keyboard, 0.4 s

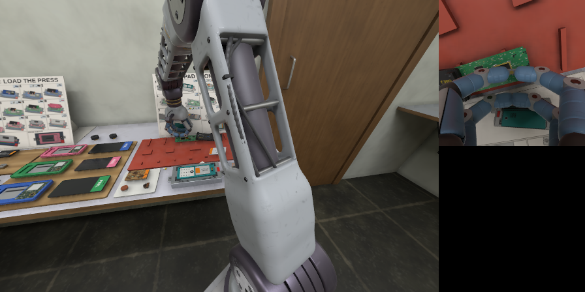R -179 339 601, 1 99 10, -99 0 12, 6, tips 18 -11 132, 18 11 131, -18 6 129, -18 -6 129. Base. Head -41 34. Camera 368, 0 56 83, 100 0 0

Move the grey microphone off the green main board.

> d38 r8 s31 x6
